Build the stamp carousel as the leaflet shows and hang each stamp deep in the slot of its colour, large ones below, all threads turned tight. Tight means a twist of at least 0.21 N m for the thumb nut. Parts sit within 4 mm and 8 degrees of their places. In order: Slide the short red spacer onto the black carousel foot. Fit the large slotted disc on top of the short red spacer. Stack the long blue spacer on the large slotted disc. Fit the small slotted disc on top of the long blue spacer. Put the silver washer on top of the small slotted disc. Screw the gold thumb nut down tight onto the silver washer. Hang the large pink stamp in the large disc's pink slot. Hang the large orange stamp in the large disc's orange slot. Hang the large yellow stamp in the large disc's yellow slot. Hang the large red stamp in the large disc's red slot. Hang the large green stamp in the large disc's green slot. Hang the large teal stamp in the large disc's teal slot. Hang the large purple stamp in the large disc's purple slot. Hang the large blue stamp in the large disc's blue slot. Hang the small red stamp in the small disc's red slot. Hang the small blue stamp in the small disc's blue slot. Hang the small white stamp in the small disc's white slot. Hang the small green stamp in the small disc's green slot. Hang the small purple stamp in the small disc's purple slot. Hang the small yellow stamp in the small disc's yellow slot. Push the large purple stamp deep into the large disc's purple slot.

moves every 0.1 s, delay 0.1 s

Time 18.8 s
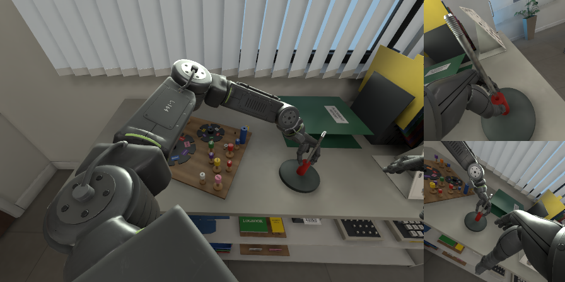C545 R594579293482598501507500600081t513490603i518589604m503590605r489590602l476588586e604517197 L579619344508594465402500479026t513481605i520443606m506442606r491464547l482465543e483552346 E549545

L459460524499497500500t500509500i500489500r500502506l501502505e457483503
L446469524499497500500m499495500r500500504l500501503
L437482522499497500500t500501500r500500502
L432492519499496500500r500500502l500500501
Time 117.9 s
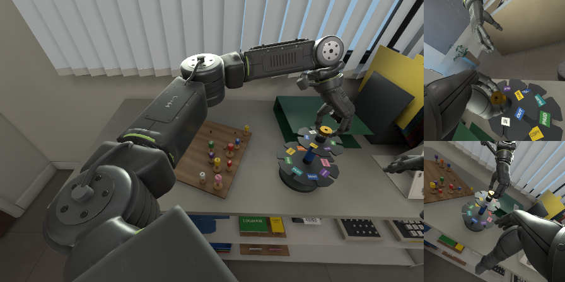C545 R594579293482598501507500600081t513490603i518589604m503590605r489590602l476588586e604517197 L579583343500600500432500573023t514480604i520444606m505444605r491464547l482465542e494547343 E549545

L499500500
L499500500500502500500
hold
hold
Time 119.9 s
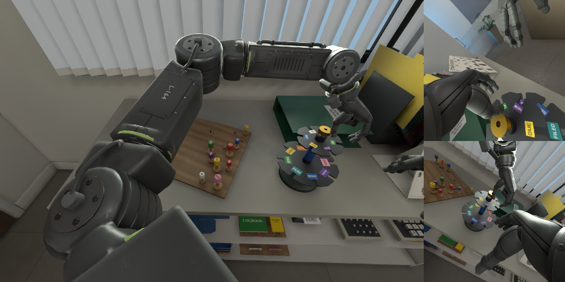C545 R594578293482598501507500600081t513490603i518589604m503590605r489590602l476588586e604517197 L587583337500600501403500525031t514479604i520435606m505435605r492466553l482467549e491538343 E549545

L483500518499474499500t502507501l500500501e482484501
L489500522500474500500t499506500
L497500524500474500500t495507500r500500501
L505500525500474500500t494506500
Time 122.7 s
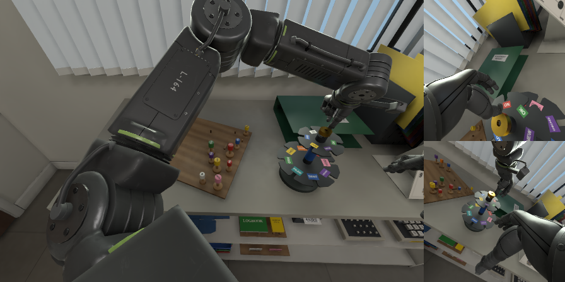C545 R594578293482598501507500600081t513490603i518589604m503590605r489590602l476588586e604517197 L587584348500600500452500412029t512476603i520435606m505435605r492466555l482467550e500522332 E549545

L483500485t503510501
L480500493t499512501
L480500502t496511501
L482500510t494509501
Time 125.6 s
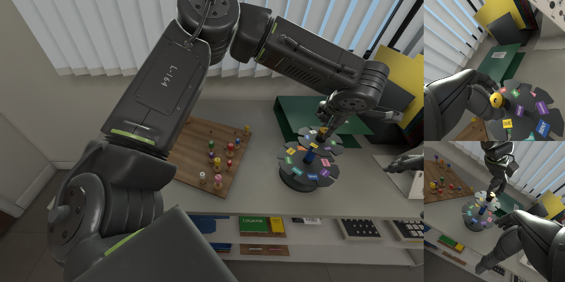C545 R594578293482598501507500600081t513490603i518589604m503590605r489590602l476588586e604517197 L580584343501600500451500413038t512486604i520435606m505435605r492466555l482467550e496519333 E549545

hold
L499499499
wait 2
Lt500495500i500506500m500505500
hold
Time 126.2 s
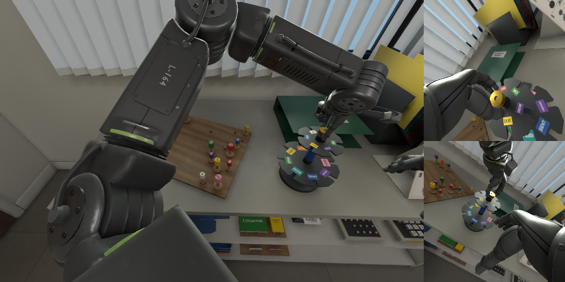C545 R594578293482598501507500600081t513490603i518589604m503590605r489590602l476588586e604517197 L579584342500600500452500413038t513486604i520435606m505435605r492466555l482467550e495518333 E549545

Li500506500
Lt500496500i500506500m500505500
Lt500496500i500506500m500505500
Lt500501500i500502500
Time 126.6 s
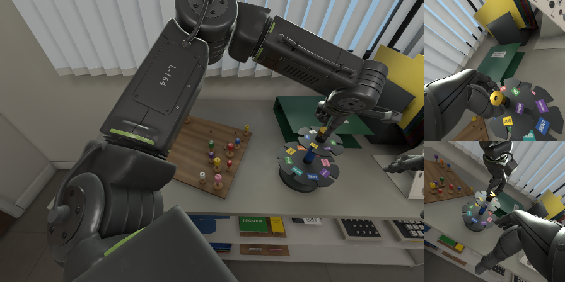C545 R594578293482598501507500600081t513490603i518589604m503590605r489590602l476588586e604517197 L579584342500600500452500413027t513481605i520442606m505441605r492466555l482467550e495518333 E549545

L499501499t500494499i499504499m500502499
Lt501485496i498508497m500505497r500500498l500500498
L499502499t502477493i498512496m500509496
Lr500500497l501500498
Lt501478493i498513496m500511496l501499498
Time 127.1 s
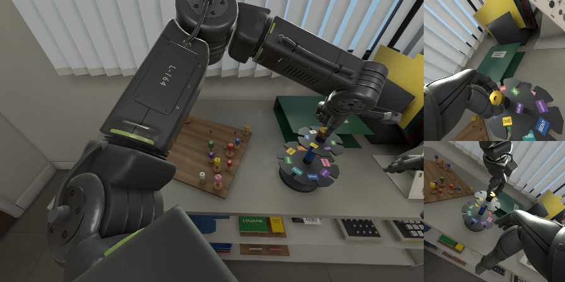C545 R594578293482598501507500600081t513490603i518589604m503590605r489590602l476588586e604517197 L580584342500600500452500413023t513479604i520444605m505443605r492466553l482467548e495519333 E549545

Lr500500498
Lr500500498l500500498
L498501500r500500498l500500498
L498502500500512500500
L498502499500534501500t501477492r500500498l500500498
L498502499500555501500
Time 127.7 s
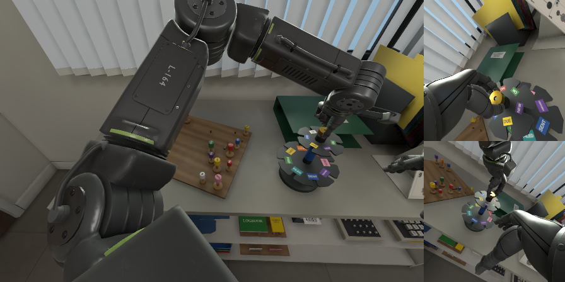C545 R594578293482598501507500600081t513490603i518589604m503590605r489590602l476588586e604517197 L580584342500600500447500415023t513479604i520444605m505443604r492466550l482466545e495519334 E549545

L498501499499568500500
L498501500500574499500t502478493i499513496r500499498l500499499
L498502501500576498500
L499502501500577498500
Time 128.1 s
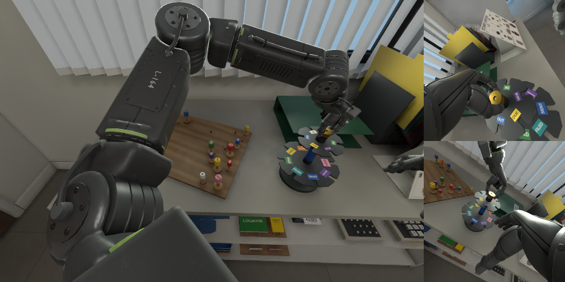C545 R594578293482598501507500600081t513490603i518589604m503590605r489590602l476588586e604517197 L580584342498600499405498469022t512478604i520444605m505442604r492466548l482466544e485526340 E549545

L499502501500577498500
L499502501499577498500
L500503501498578498500r500499499
L500503500497566498500
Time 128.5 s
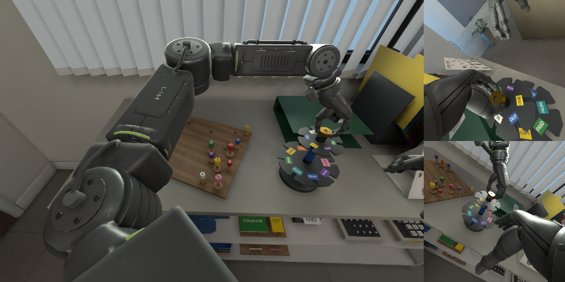C545 R594578293482598501507500600081t513490603i518589604m503590605r489590602l476588586e604517197 L579584343497600502412497546023t514479604i521444605m505443604r492465547l482465543e486540345 E549545

L499502499497545498500
hold
L499502499
hold
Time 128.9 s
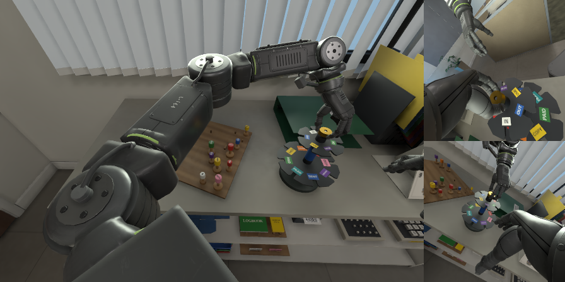C545 R594578293482598501507500600081t513490603i518589604m503590605r489590602l476588586e604517197 L579584342500600500443500582022t514479604i521444605m505443604r492465547l482465543e498547342 E549545

hold
hold
hold
L500501499t500488497i499506499m500505499e501497498
L500500499500499500500t499500500i500501500m500501500e499494498
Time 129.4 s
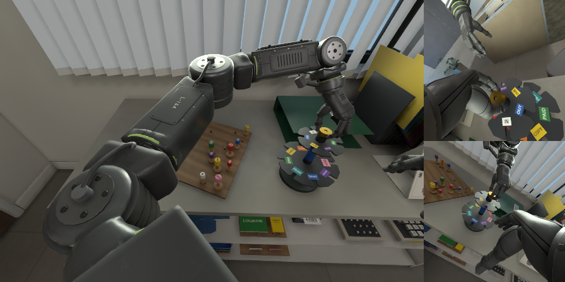C545 R594578293482598501507500600081t513490603i518589604m503590605r489590602l476588586e604517197 L579584342500600500444500583022t514479604i521444605m505443604r492465547l482465543e499547341 E549545

L500499499500492500500t500501500i500499500m500499500
L499499499500482500500t500501500i500498500m500498500
L499498500501465500500t500501500i500497500m500497500
L499498500501449500500t500501500i500497500m500497500e460482510
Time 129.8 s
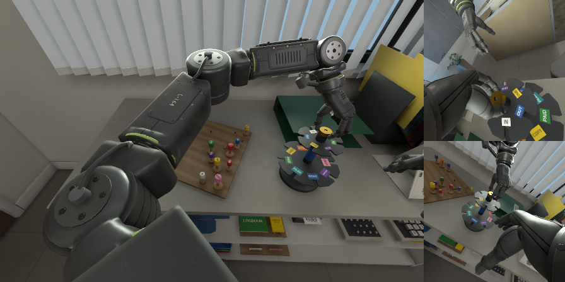C545 R594578293482598501507500600081t513490603i518589604m503590605r489590602l476588586e604517197 L579584342499600500436500577027t514482604i521442605m505442605r492465547l482465543e497544342 E549545

L499498499500438499500t500505500i499493500m500494500r500500502l500500501
L498498498500432498500t499504500i499493500r500501503l500501504
L499498497499430498500i499496500m500497501r500502506
L499498497500430497500r500501505l500501502e494451486
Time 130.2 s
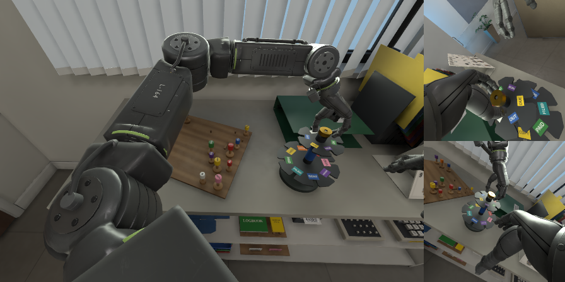C545 R594578293482598501507500600081t513490603i518589604m503590605r489590602l476588586e604517196 L579584343498600501403497522038t513486604i520435606m505436605r492465549l482466545e485538344 E549545

L500498497500430497500r500500503l500500501
L500498498501430498500r500500502l500500501
L500498500501429498500
L500498501502432498500r500500502l501501503
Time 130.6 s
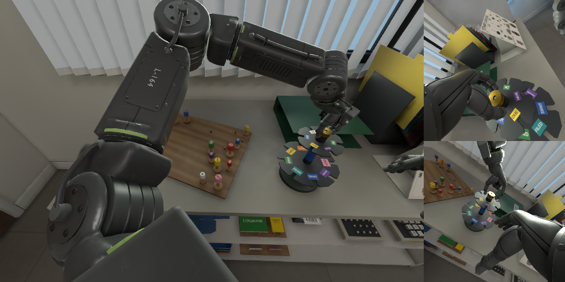C545 R594578293482598501507500600081t513490603i518589604m503590605r489590602l476588586e604517197 L579585342498600499413498450038t513486604i520435605m505435606r492466554l482466547e485524340 E549545

L500498501502449498500
L500497500502469499500
hold
hold
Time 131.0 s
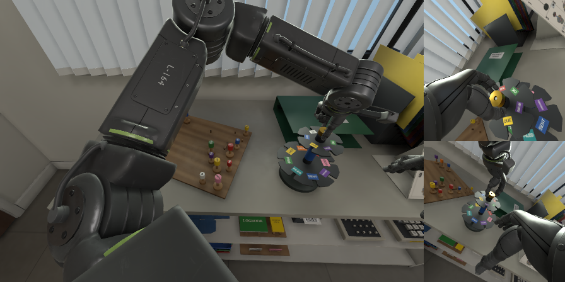C545 R594578293482598501507500600081t513490603i518589604m503590605r489590602l476588586e604517197 L579584342500600499449500414038t513486604i520435605m505435606r492466555l482467550e494519334 E549545

hold
hold
Lt500497500i500503500m500503500
Lt500495500i500505500m500506500
Li500505500
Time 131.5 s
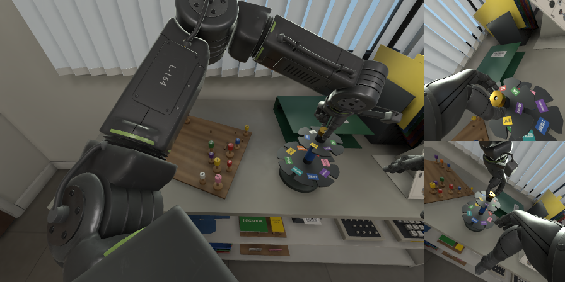C545 R594578293482598501507500600081t513490603i518589604m503590605r489590602l476588586e604517197 L579584342500600500452500412036t513485605i520436606m505437606r492466555l482467550e495518333 E549545

Lt500495500i500506500m500506500
Lt500496500i500506500m500501500
Lt500496500i500506500
L499500499t500496499i500503499m500504498
L499501499t501487497i499506498m500509497r500500498l500500498
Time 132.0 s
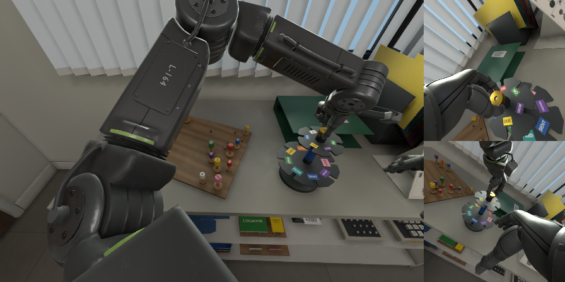C545 R594578293482598501507500600081t513490603i518589604m503590605r489590602l476588586e604517197 L579584342500600500452500412027t513480605i520442606m505440606r492466555l482467550e495518333 E549545

L499502499t501484495i499508497m500510496
L499502499m500509497r500500497
L499503499t501483495i499510498m500510497l501500498
L499502499t502481494i498511497m500511497r500500498
Lt502478493i498512497m500512496r500500498l501500498
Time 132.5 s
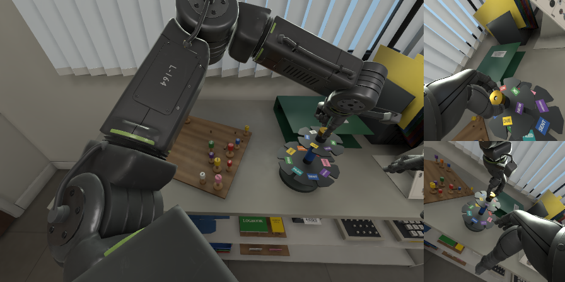C545 R594578293482598501507500600081t513490603i518589604m503590605r489590602l476588586e604517197 L580584342500600500452500412024t513479604i521443605m505442605r492466552l483467547e495518333 E549545

Lt502477493i498513497r499500498l500500498
L499502499500502500500r499500498
L499502499500514500500m499512496r500500498l500500498
L499502499500527500500
L499502499500538500500
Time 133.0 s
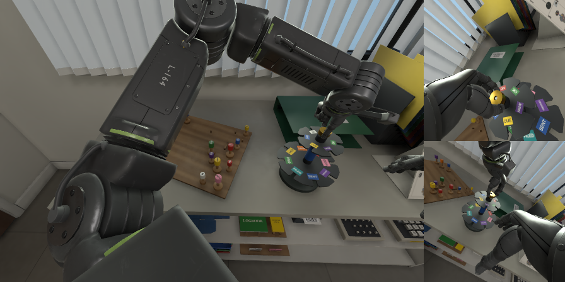C545 R594578293482598501507500600081t513490603i518589604m503590605r489590602l476588586e604517197 L580584343500600500446500416023t513479604i520443606m505443605r492466549l482467545e495519334 E549545

L499502499500543500500t503477492i498513496r500499499l500499499
L499502499500540500500
L499502499500535500500
L499501499500531500500
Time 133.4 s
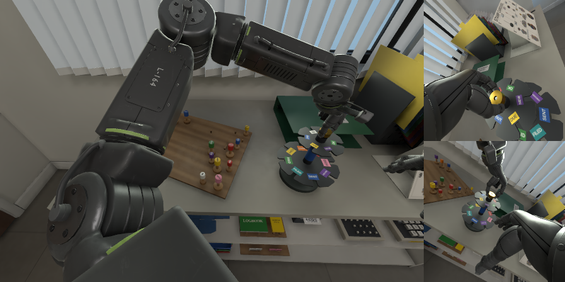C545 R594578293482598501507500600081t513490603i518589604m503590605r489590602l476588586e604517197 L580584342500600500417500445023t513479604i520443606m505443605r492465548l482466543e487523338 E549545

L499502499500528500500r499499499l500499499
L499502499500527500500
L499502499500527500500
L499502499500527500500
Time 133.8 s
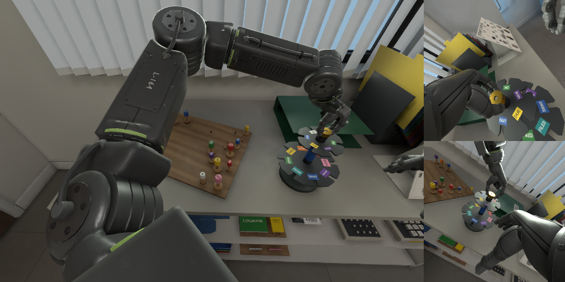C545 R594578293482598501507500600081t513490603i518589604m503590605r489590602l476588586e604517197 L580584342500600500404500472023t513479604i520443606m505443605r491465547l482465543e483528341 E549545

L499502499500527500500
L499502499500527500500
L499502499500527500500
L499502499500527500500t500477492r500499499
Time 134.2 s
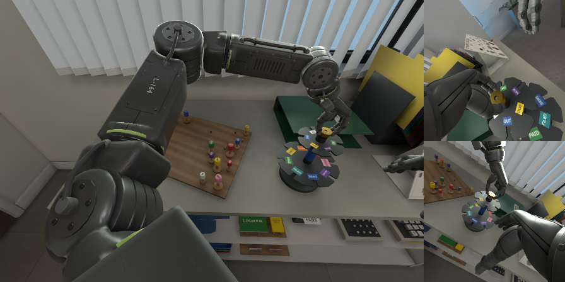C545 R594578293482598501507500600081t513490603i518589604m503590605r489590602l476588586e604517197 L580584342499600500400499500023t514479604i520443606m504443605r491465547l482465543e482533344 E549545

L499502498500527500500
L499502498499527500500
L499502498499527500500
L499502498499527500500
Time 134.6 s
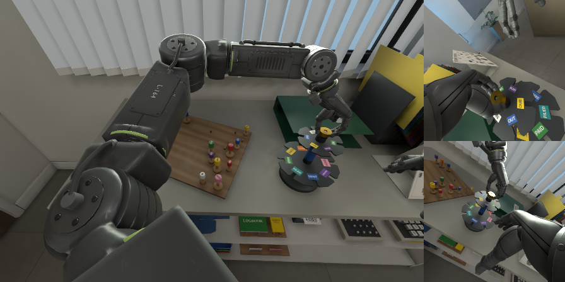C545 R594578293482598501507500600081t513490603i518589604m503590605r489590602l476588586e604517197 L580584343500600500404499527023t515479604i520442606m504444605r491464547l482465542e483539345 E549545

L499502498500527500500t498477492m501510497
L499502498500527500500
L499502498500527500500
L499502499500527500500
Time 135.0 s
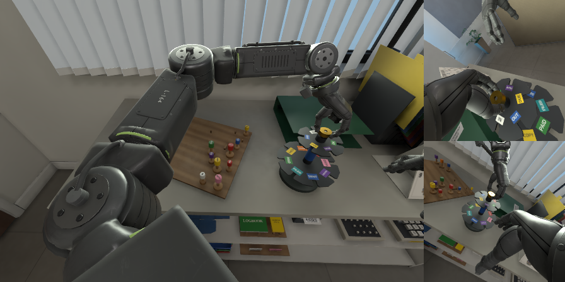C545 R594578293482598501507500600081t513490603i518589604m503590605r489590602l476588586e604517197 L580584342500600500415500553023t513479604i520443605m505443605r491464547l482465542e488543345 E549545

L499502499500527500500
L499502499500527500500
L499502499500526500500
L499502499500520500500
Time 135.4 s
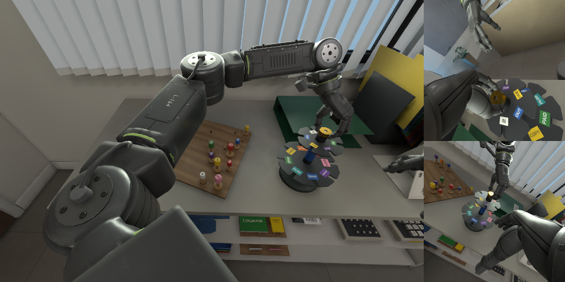C545 R594578293482598501507500600081t513490603i518589604m503590605r489590602l476588586e604517197 L579584343500600500433500574023t513479604i520443605m505443605r491464547l482465542e494546343 E549545

hold
hold
hold
hold
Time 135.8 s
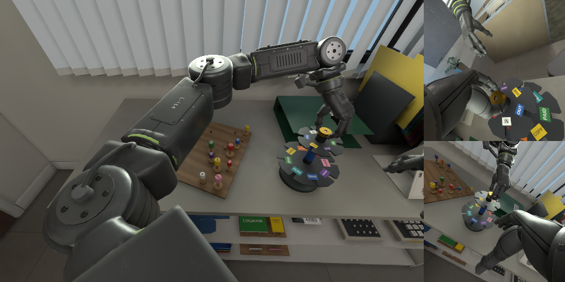C545 R594578293482598501507500600081t513490603i518589604m503590605r489590602l476588586e604517197 L579584343500600500443500582023t513479604i520443605m505443605r491464547l482465542e498547342 E549545

hold
L499501499t500483495i499510497m500508497
L499500499500499500500t500494499i500503499m500503499e500495499
L499499499500493500500t500501500i500499500m500499500e494491501
L499498499500483500500
L499498499500466500500t499501500i500498500m500498500
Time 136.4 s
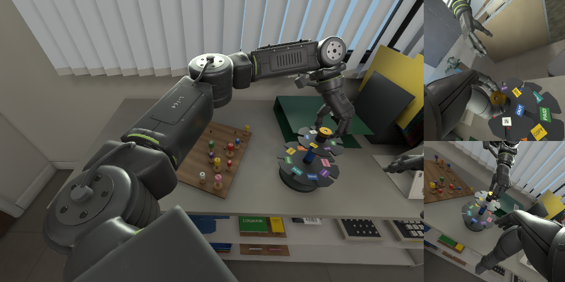C545 R594578293482598501507500600081t513490603i518589604m503590605r489590602l476588586e604517197 L579584342500600500442500582026t514480604i520442605m505442605r491464547l482465542e498546341 E549545

L499497499500449500500t500502500i500497500m500497500
L498498499500438500500t500505500i500494500m500494500r500501501l500500501e459476508
L498498498500432499500t500505500l500501503
L499498497500430498500r500502505l500502505e479456494
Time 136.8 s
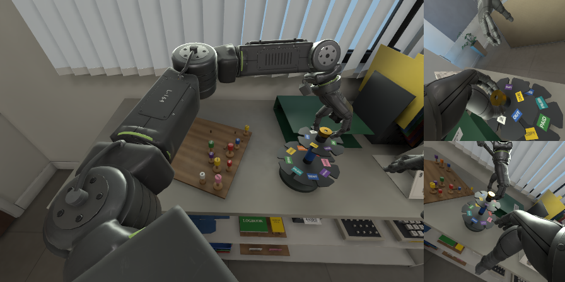C545 R594578293482598501507500600081t513490603i518589604m503590605r489590602l476588586e604517196 L579584343498600501413498548032t513483604i520439605m505439606r491464547l482465543e488541344 E549545

L500498497500430497500t500501500r500501504l500500504
L500498497500430497500l500500502
L500498498501430498500r500500502l501500501e522459477
L500498499501429498500l500500501
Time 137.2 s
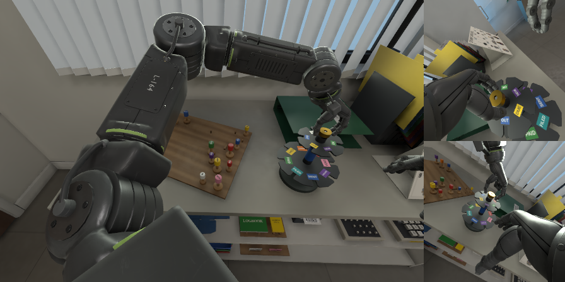C545 R594579293482598501507500600081t513490603i518589604m503590605r489590602l476588586e604517197 L579585342498600499403498476038t513486604i520435605m505435606r491466551l481466547e483528342 E549545

L500497501502432499500r500500502l500500501
L500496501503449499500l500500501e534483478
L500497500503469499500r500500502l501500501e523490485
hold
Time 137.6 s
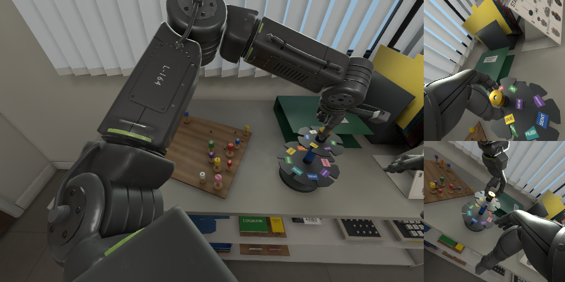C545 R594578293482598501507500600081t513490603i518589604m503590605r489590602l476588586e604517197 L579584342499600498441498419038t513486604i520435605m505435606r492466553l481467548e492519335 E549545

Ll500500501
Lr500500501
hold
hold
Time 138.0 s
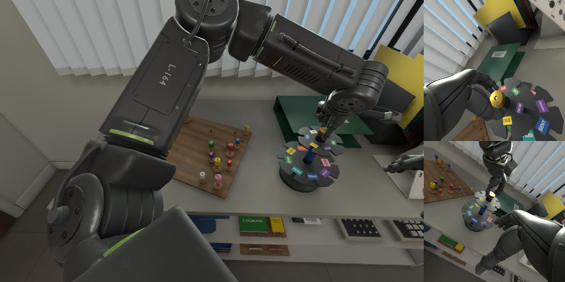C545 R594578293482598501507500600081t513490603i518589604m503590605r489590602l476588586e604517197 L579584342500600500452500412038t513486604i520435605m505435606r492466555l482467549e495518333 E549545

Lt500497500i500503500m500503500l501501501
Lt500495500i500505500m500506500
Lt500495500i500505500
Lt500495500i500506500m500506500
Lt500496500i500506500m500506500
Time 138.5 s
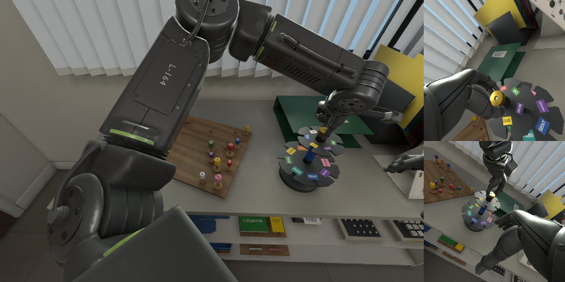C545 R594578293482598501507500600081t513490603i518589604m503590605r489590602l476588586e604517197 L579584342500600500452500412030t513482604i520439605m505440606r492466555l482468550e495518333 E549545

Lt500496500i500506500m500501500
Lt500496499i499503499m500503498l500500499
L499501499t501486497i499506498m499508497r500500498l500500498
Lt502480494i498510497m499511496
L499502499t501484496i499508498m500509497r500500498l501500498
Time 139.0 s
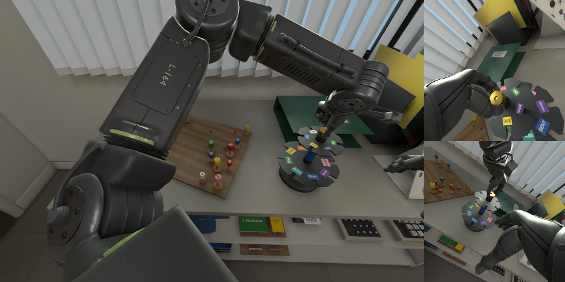C545 R594578293482598501507500600081t513490603i518589604m503590605r489590602l476588586e604517197 L579584342500600500452500412023t513479604i520443605m505442605r492466554l482468549e495518333 E549545

Lt501484496i499509498m500510497r500500498l501499498
L499502500t501483495r500500498
Lt501480494i498511497m500512496r500500498l500500498
Lt502478492i498512496m500513495r500500498l500500498
L499502499499502500500t502477492r500500498
L499502499499508500500m499513495r500500498l500500498
L498502499499516500500r500500498
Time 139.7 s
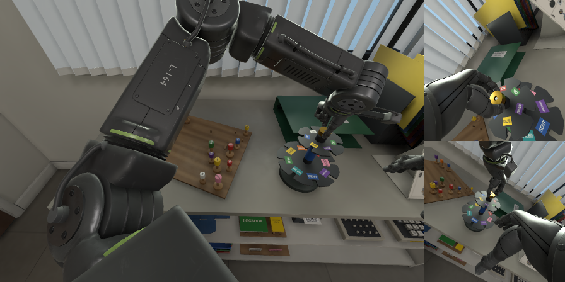C545 R594578293482598501507500600081t513490603i518589604m503590605r489590602l476588586e604517197 L580584343500600500451500413023t513479604i520444605m506443605r492466550l482467546e495518333 E549545

L498502499500523500500
L499502499500526500500
L499502499500527500500t499477492m500512496r500499499l500499499
L499502499500527500500
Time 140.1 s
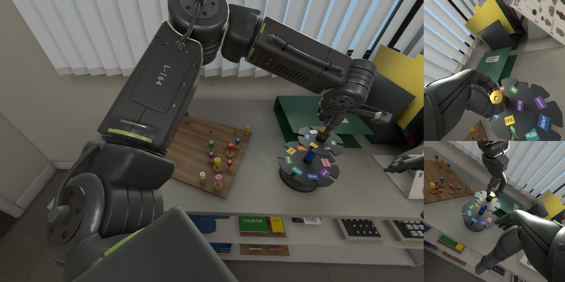C545 R594578293482598501507500600081t513490603i518589604m503590605r489590602l476588586e604517197 L580584342500600500436500423022t516478604i520443605m505444605r492466549l482467544e491520336 E549545

L499502499500523500500
L499501499500518500500t496477492r500499499l500499499
L499501499500513500500
L500502499500511500500
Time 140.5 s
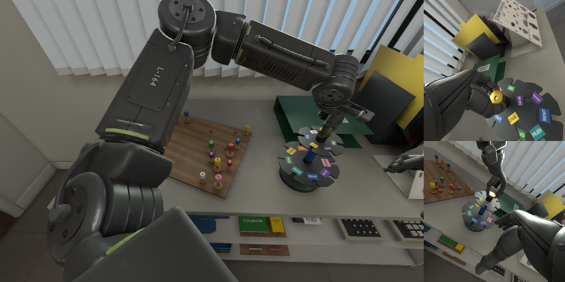C545 R594578293482598501507500600081t513490603i518589604m503590605r489590602l476588586e604517197 L580584342500600500419500441022t516478604i520443605m505444605r492465548l482466543e487523339 E549545

L499502499500510500500
L499502499500510500500t495477492r499499500
L499499499500498500500
Lt494477492
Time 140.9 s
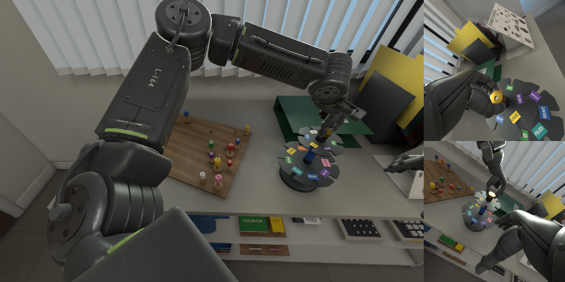C545 R594578293482598501507500600081t513490603i518589604m503590605r489590602l476588586e604517197 L580584343500600500413500450022t516478604i520443605m505444605r492464547l482465543e485524340 E549545

L500500499500494500500
hold
hold
L499500500500504500500
